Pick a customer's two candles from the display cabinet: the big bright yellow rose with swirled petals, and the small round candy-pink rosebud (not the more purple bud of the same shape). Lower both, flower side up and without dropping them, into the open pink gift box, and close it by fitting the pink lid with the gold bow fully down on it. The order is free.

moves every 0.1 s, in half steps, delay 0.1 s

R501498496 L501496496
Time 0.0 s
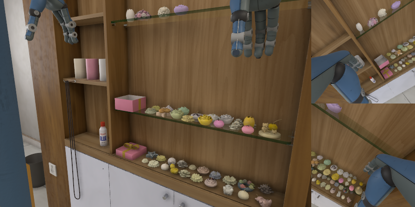C513 R563494401500600500557500582154t526483696i537667699m507668700r478668694e568389270 L396480467500600500443500418154t526517696i537333699m507332700r478331694e420372357

Li499500500m500503500
R501496496 Li496500500m500531498r500517502
Li493500499m501569477r500566490
L499496496i492500499m503584440r502593454
Li494499499m503559434r504576417
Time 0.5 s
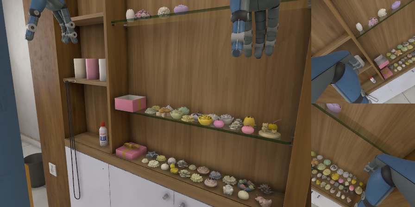C513 R563494401500600500557500582154t526483696i537667699m507668700r478668694e568389270 L396480467500600500443500418130t526517696i531334698m508389685r478381690e420372357

Lm502524455r504533428
Li499500500m501506483
Lm501502490r500500490
Lt500499500i500501500m500500493
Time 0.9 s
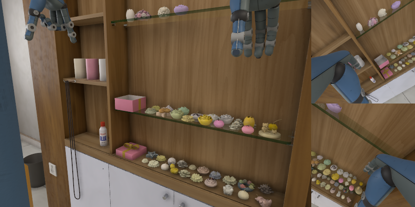C513 R563494401500600500557500582154t526483696i537667699m507668700r478668694e568389270 L396480467500600500443500418111t527518696i527332697m510430626r482435608e420372357

R498498483 L514500493502502500500t500491502i500509503
R494498466501498502500 L532506488502504500500t500486502i500514502
R492498436503496505500 L561516479504510501500t500486501i499517501m500500499
R490496409504492507500 L588524471506514501500t500492500i499511499
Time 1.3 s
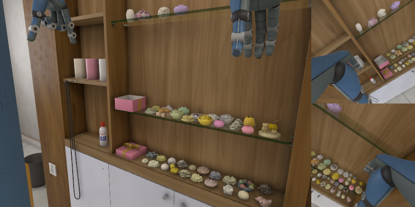C513 R562494398500600500556500583154t526483696i537667698m507668700r478668694e569388266 L399481467500600500442500418094t526508698i527346700m510430620r481436607e422372356

R492496386504490509500 L610532466508518502500i500511500
R497496373505488512500 L621538463508520502500i500513500
R514498372505486514500 L627540464508520500500t500496498i500513500
R536500375504484516500 L629542465508522500500t500490500i500512500e544516480
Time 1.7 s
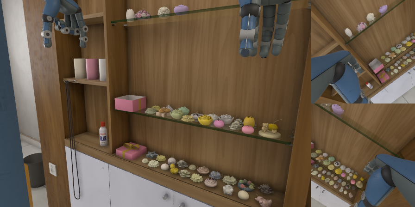C513 R561494381495600504551499586154t526483696i537667698m507668700r478668694e578386246 L416487462499600504434503425079t526501698i526362700m510430620r481436607e431374350

R562500386504482517500 L627542464508520500500t500488500i500513500e520502480
R585500396503482519500 L627542464508522500500t500488500i500512500e491486485
R596500407503482519500 L627540464509520498500t500489500i500505500e488486489
R596500417505482520500 L627538464509522498500t500489500i500504500e482488499
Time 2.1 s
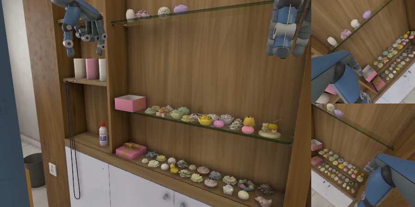C513 R568494364487599507543499590154t526483696i537667698m507668700r478668694e589395226 L435494458499600508427505432060t526489698i526376700m510430619r481436607e434373346

R581498434504486516500 L629538465509522498500t500489500e491496504
R563500448503490511500 L626540466509522498500t500489500i500502500e498504510
R537498468502494507500 L626540466509522498500t500499500i500503500r500500499e496506517
R517496484 L621540469509522498500t500498500i500507500m500500496r500499496e498512522
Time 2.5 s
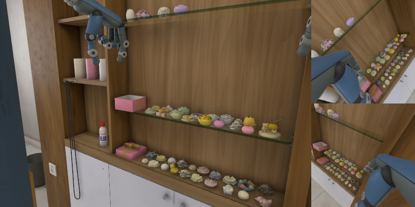C513 R584494352476597509534499594154t526483696i537667698m507668700r478668694e599414205 L460502452499599513418507443043t526473698i527379700m510430619r481436607e433372344

L624540468509522496500i500501500m500500501r500499500e490510532
L624538468509522496500t500493500i500503500m501500500r500500499e509520531
L624540466507522496500t500497500i500497500m500500503r500501502e507524537
L626538466509522496500e517532537
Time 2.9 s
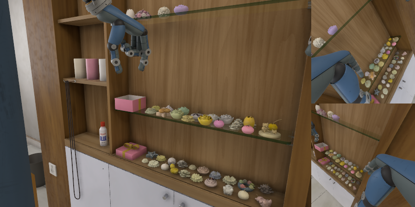C513 R585494351475596509534499594154t526483696i537667698m507668700r478668694e600414204 L481510447500598518412509454038t527471698i527382700m511430619r481435605e433373347

R499498498 L626540466509520496500e524538537
L626540466509520496500i499499500e522540543
L624538466509522498500e536546538
L624540466507522498500e532550545
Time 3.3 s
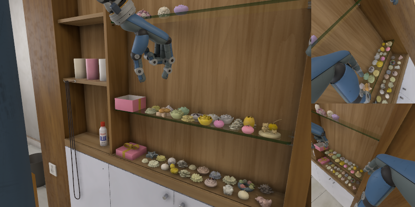C513 R585494350476597509534500594154t526483696i537667698m507668700r478668694e600414204 L500516442502598522407510464040t527471698i527380700m511430620r481436606e436377350

L624538468509522496500e537556541
L626540468509522496500e541562542
L625542472509522496500e537568549
L623544478507520496500e543576550
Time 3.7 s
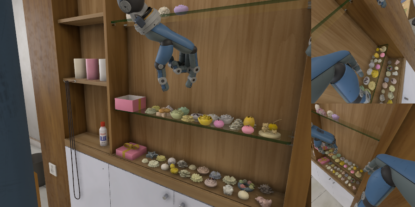C513 R585494350476597509534500594154t526483696i537667698m507668700r478668694e600414204 L524525436504597526403510478040t527471698i527380700m511430620r481436606e443386356

L610550499507516496500e544588555
L589558525505512495500e545600559
L564558541e536598559
L540548545
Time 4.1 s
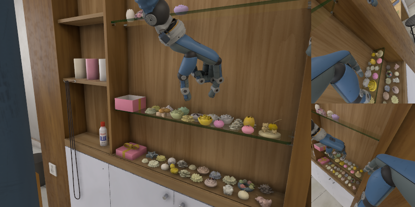C513 R585494350476597509534499594154t526483696i537667698m507668700r478668694e600414204 L543534436506596528401510487040t527471698i527380700m511430620r481436606e449399364

L522530535
hold
hold
hold
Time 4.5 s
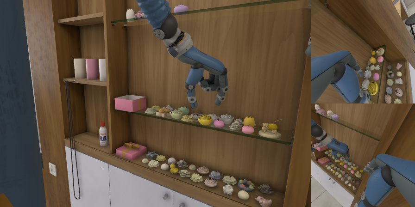C513 R585494351476597509534500594154t526483696i537667698m507668700r478668694e600414204 L547540441507596528401511488040t527471698i527380700m511430620r481436606e450404368

hold
hold
hold
hold
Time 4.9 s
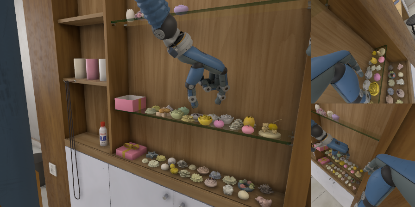C513 R585494350476597509534499594154t526483696i537667698m507668700r478668694e600414204 L547540442508595529401512488040t527471698i527380700m511430620r481436606e450405368

R494494499
R492492498
hold
hold
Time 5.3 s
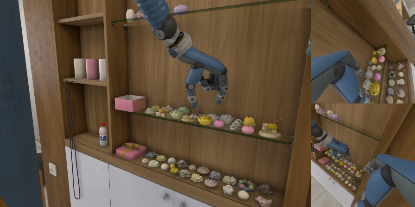C513 R585494350476597509534500594154t526483696i537667698m507668700r478668694e599414204 L547540442508595529401512488040t527471698i526380700m511430620r481436606e450405368

R494496500
hold
hold
L495516497
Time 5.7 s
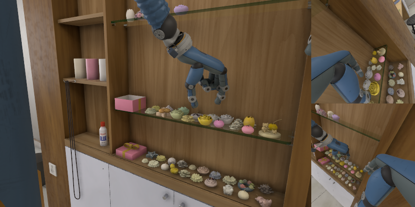C513 R585494351476597509534500594154t526483696i537667698m507668700r478668694e599414204 L547540442508595529402512488040t527471698i526380700m511430620r481436606e450405368

L495532495
L493550494
L495554495
L495550495
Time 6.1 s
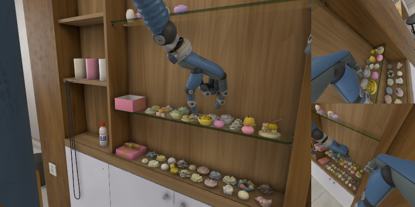C513 R585494351476597509534500594154t526483696i537667698m507668700r478668694e599414204 L547547442508595529402512487040t527471698i526380700m511430620r481436606e453409369

L496546493
L495538497
L495532497
L497520497
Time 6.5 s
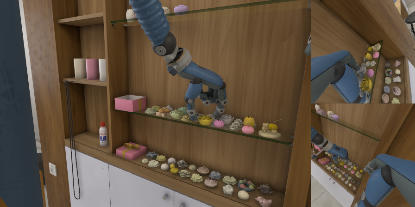C513 R585494351476597509534500594154t526483696i537667698m507668700r478668694e599414204 L547554442508595529402512488040t527471698i527380700m511430620r481436606e456414369

hold
L495502497
hold
hold
hold
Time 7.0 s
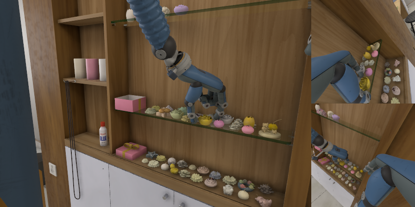C513 R585494351476597509534500594154t526483696i537667698m507668700r478668694e599414204 L547556442508595529402512488040t527471698i526380700m511430620r481436606e457415369

L495498495t500492500i500505500
L496500493
Lt500492500i500505500
Lt500493500i501505500
Lt500494500i501505500m500499500
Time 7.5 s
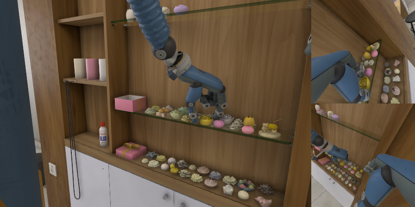C513 R585494351476597509534500594154t526483696i537667698m507668700r478668694e599414204 L547556441508595529402512487029t527462698i527384700m511431620r481436606e457415368

L495498497t500499500i500502500
Lt501496499i500505499m500500498r500499498
Lt501493498i500508498m500501495r500500495
Lt501491498i501509498m500501495r500500495
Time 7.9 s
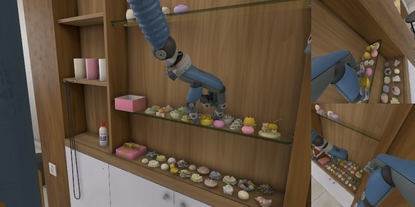C513 R585494351476597509534500594154t526483696i537667698m507668700r478668694e599414204 L547556441508595529402512488027t527461698i527386700m511430617r481435604e457415368

Lm500500495r500500495
L495486495m500500495r500500495
L495466495m500500495r500499495
L495440495m500500495r500499496
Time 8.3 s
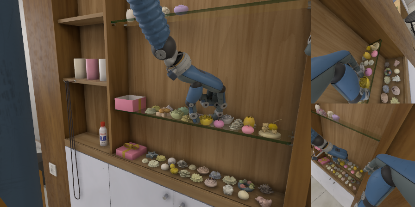C513 R585494351476597509534500594154t526483696i537667698m507668700r478668694e599414204 L547554441508595529402512488026t527461698i527386699m511431610r481435597e457414368

L495418495m500500495r500499496
L485410502m500500495r500499496
L467412516498498500500m500499496r500499496
L440430540
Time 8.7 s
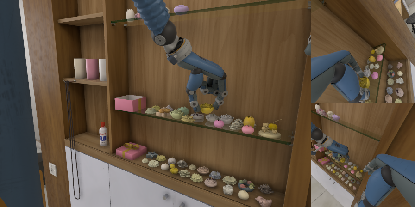C513 R585494350475597509534500594154t526483696i537667698m507668700r478668694e599414204 L546541442508595530402512487027t527461698i527386699m511430604r481433592e449404369

L414458562498496500500m500498497r500498498
L396486576498496500500
R496498499 L386500582498496500500
L385504586498496500500
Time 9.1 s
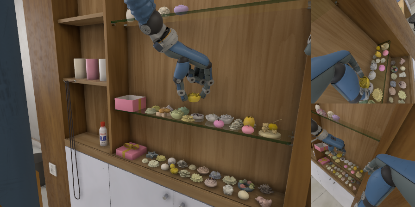C513 R585494351476597509534499594154t526483696i537667698m507668700r478668694e599414204 L534536452507595529402512485028t527461698i527386699m511428601r481432590e441401373

L385502584500494500500
L387500585500494500500e459524545
L387500587500494500500e460526543
L387500587500494500500e462530544
